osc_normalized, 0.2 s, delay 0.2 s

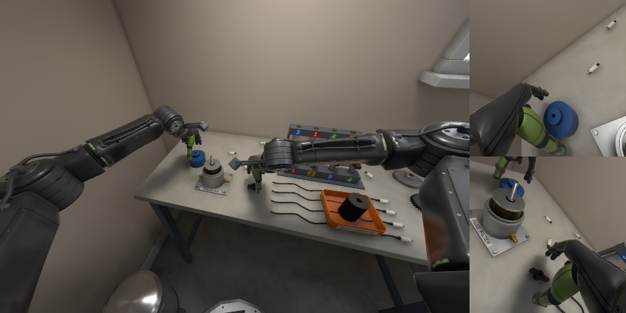R 479 -120 903, -1 0 -100, 100 6 -1, 77, tips 15 1 125, 24 93 126, 6 93 125, -10 41 66, -21 39 60. L 657 108 923, 0 1 -100, -97 23 0, 96, tips 16 10 123, 24 -104 125, 6 -104 125, -10 -40 66, -21 -39 59. Base. Head -6 40. Camera 108 -9 1336, 76 -8 -65, -10 -99 0

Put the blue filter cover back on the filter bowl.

[0.000, -0.001, -0.028, 0.000, 0.000, 0.000, -0.51, 0.000, 0.034, 0.000, 0.000, -0.036, 0.001, 0.000, -0.037, 0.000, 0.000, 0.000, 0.000, 0.000, 0.000, 0.000, 0.004, -0.001, -0.035, 0.000, 0.000, 0.000, -0.95, -0.003, -0.047, 0.003, -0.003, 0.043, 0.006, 0.000, 0.038, 0.000, 0.000, 0.000, 0.000, 0.000, 0.000, 0.000, 0.000, 0.000, 0.000, 0.000, 0.000]
